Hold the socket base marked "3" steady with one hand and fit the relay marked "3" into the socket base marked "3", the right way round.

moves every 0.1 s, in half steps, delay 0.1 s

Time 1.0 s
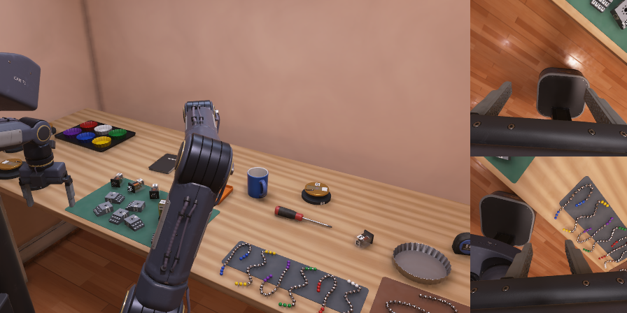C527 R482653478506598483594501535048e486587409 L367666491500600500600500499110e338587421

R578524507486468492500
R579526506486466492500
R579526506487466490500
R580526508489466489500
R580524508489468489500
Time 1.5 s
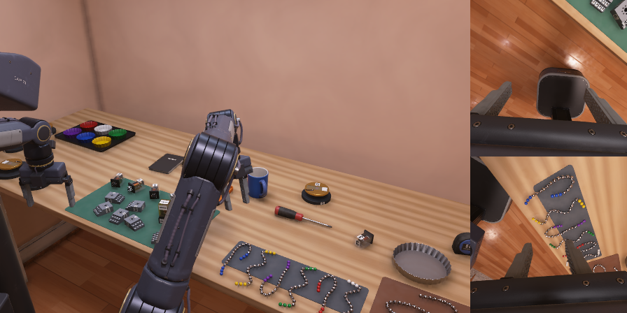C527 R503660480519595475578501562048e488591417 L367666491500600500600500499110e338587420

R578524508489468487500
R578526508491466487500
R576524509493468488500
R579524510492468486500
R579524510492468486500
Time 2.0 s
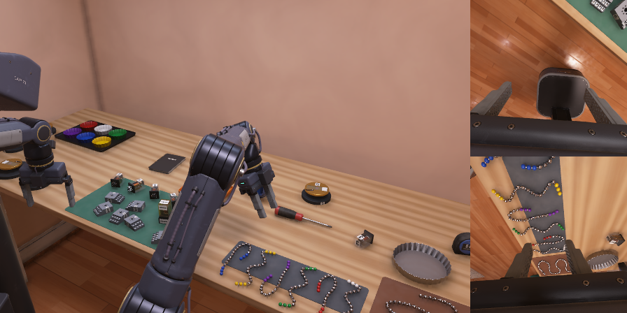C527 R526668483537589475556500583048e491594423 L367666491500600500600500499110e338587420

R577524511492468486500 L499500498
R579524510494466485500
R578524513496466484500
R578524513498468484500
R579524515498468484500
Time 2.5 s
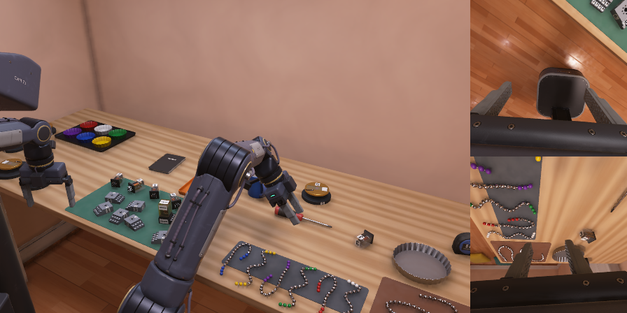C527 R547675487555581483528501596048e495597426 L367666491500600500600500499110e338587420

R576522514499466485500
R574522514501466485500
R574524514501468485500
R575526516502466484500
R573524517504466483500
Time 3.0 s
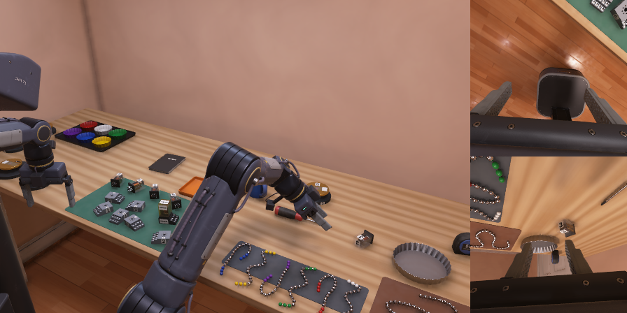C527 R569682491569573501497501600048e499601427 L367666491500600500600500499110e338587420

R569522516504468483500
R564524516504468483500e525522503
R558524516507466484500
R551526517508466486500
R541524516508468486500
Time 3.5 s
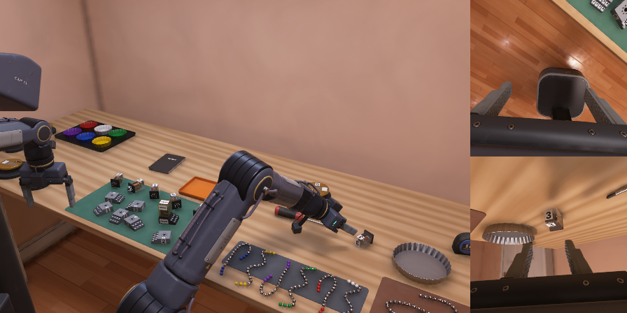C527 R587690495575561526467501594048e506607429 L367666491500600500600500499110e338588420

R527526513508470486500e530524499
R513526512507474491500e544526476
R506522510508480493500
R505514507506484493500
R500506504505488496500
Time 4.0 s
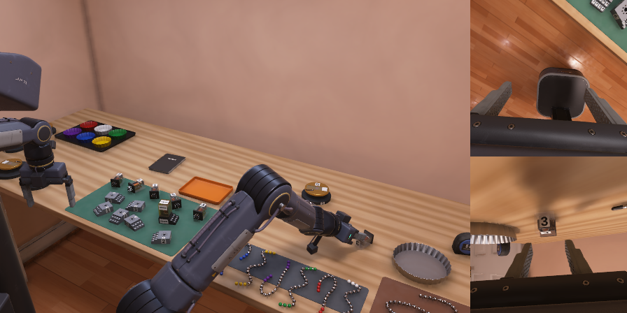C527 R593697499572552547445500584048e515613426 L367666491500600500600500499110e338587420

R499502503503492497500
hold
hold
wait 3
R497496497
R497494497
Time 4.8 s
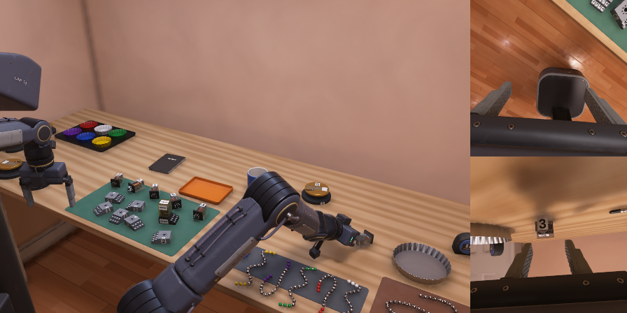C527 R594698500570550551441500581048e519616422 L367666491500600500600500499110e338587421

hold
hold
hold
R506510498
R513522501
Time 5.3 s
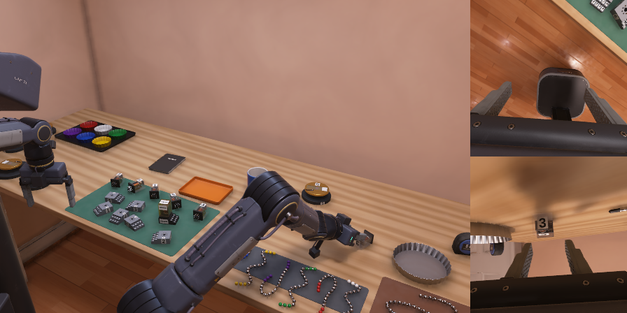C527 R594698499570550551441500581048e518615422 L367666491500600500600500499110e338587421

R522532507
R521534511
R517528511
R514520508
R508514505
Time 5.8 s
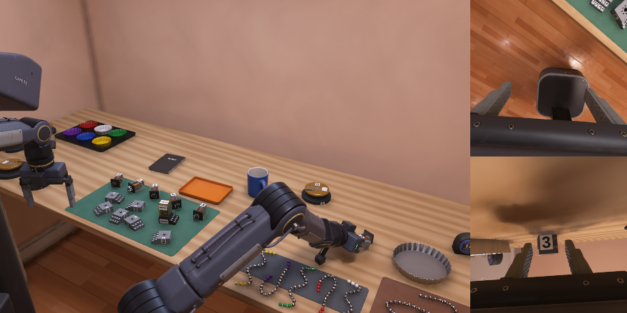C527 R599706502570550551441500581048e523624425 L367666491500600500600500499110e338587421

R507512506
R503504503
hold
hold
hold
R499498498500500500460
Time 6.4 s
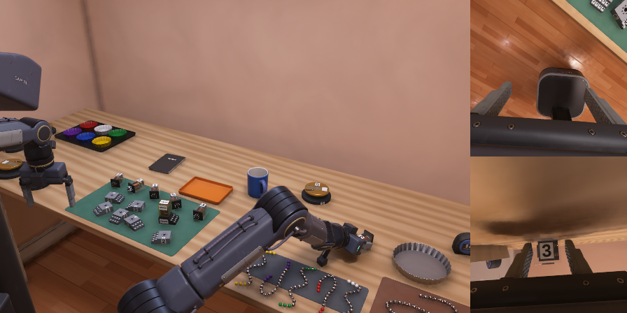C527 R601709503570550551441500581048e524627426 L367666491500600500600500499110e338587420

R499498498500500500460
R497498499500500500460
R497496499
hold
R499496498502500499464
R499494498
R499482498499502503500
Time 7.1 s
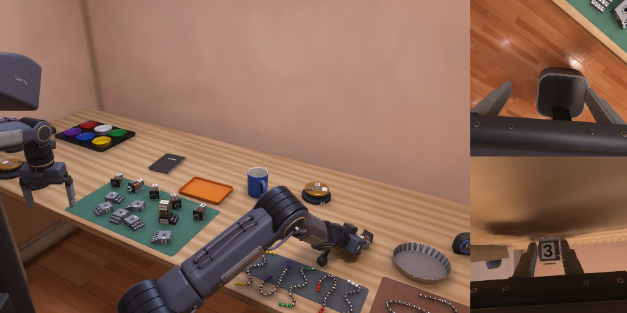C527 R601709503570550551441500581034e524627426 L367666491500600500600500499110e338587421

R497468499497504503500
R497448497497508503500
R497438493496510506500
R493442494496508506500
R490458497497506503500e447474540
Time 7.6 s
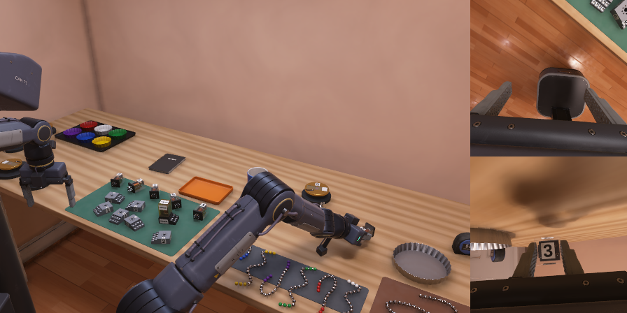C527 R601700502571554546445500584034e515619432 L367666491500600500600500499110e338587420

R488474496499506503500e461486528
R487480494499506503500
R486478497499506503500e476486511
R486478497499506503500e496484489
R486478497497504503500e509484473
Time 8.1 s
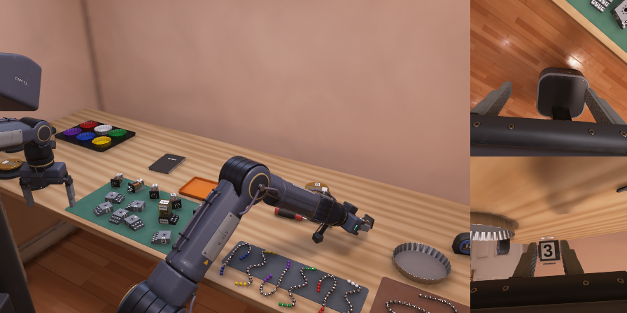C527 R598692502571557541450500587034e504614439 L367666491500600500600500499110e338587420

R487478494498504505500
R479474495498506505500
R450468493497512508500
R417460491494520513500
R399460490494522517500
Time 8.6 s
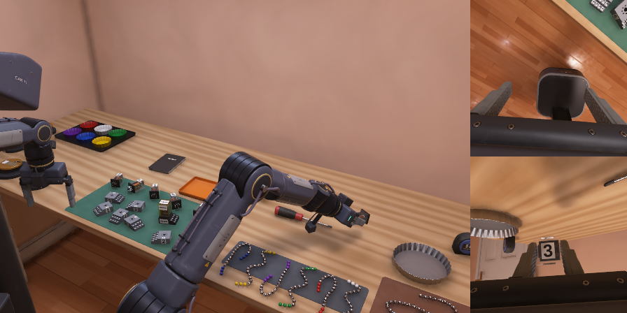C527 R591686501571561535456500590034e504608432 L367666491500600500600500499110e338587421

R392470488494522517500
R391480489494520517500
R389484489494520517500
R391486489496520517500
R391488491496522517500
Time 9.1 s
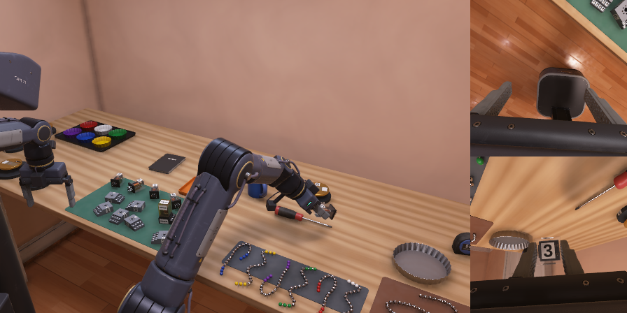C527 R563678499565574518474499597034e494597426 L367666491500600500600500499110e338587421

R391488491496522517500
R391488491498520516500
R389486489499520515500
R389488489500520517500
R389488491500520517500
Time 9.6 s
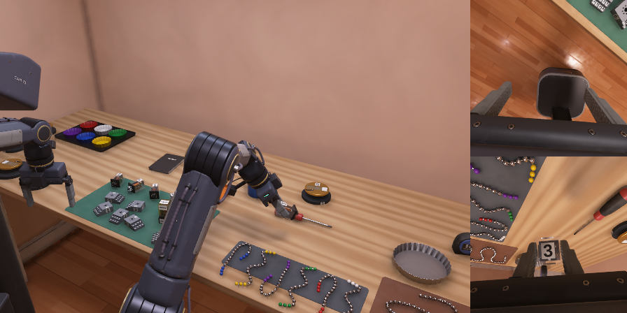C527 R533675496555583505492500600034e488593424 L367666491500600500600500499110e338587421

R389488491500522517500
R389488491500522517500
R388486492500520517500
R390486493502520516500
R388488494502522516500
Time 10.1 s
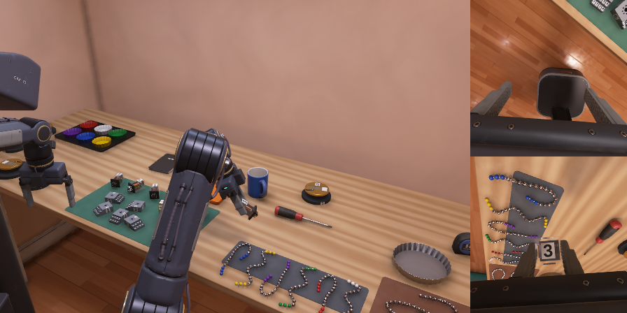C527 R503672494541591496511500599034e483591423 L367666491500600500600500499110e338587421

R388488494502522516500
R388486494504520516500
R388486494506520517500
R388488492506520517500
R390488493506520515500
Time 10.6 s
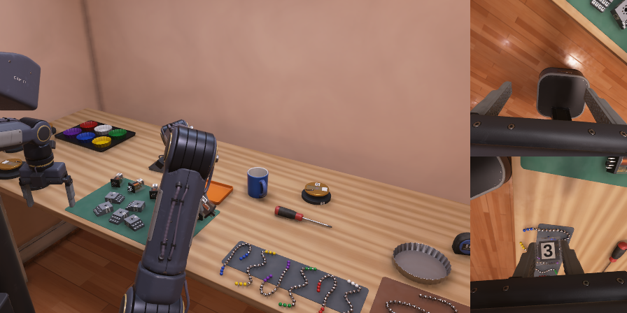C527 R473669493526596493530499595034e477590424 L367666491500600500600500499110e338587420

R393486494506520515500
R391486495506518517500
R393486496506518517500
R395486495508518514500
R406488496507518512500
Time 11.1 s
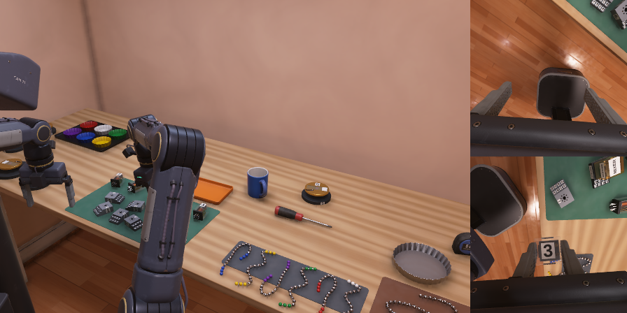C527 R442666492510599495547500588034e471589426 L367666491500600500600500499110e338587420

R421488496506516510500
R438490496505512509500
R455492496505508507500
R471496496504504505500
R484498498
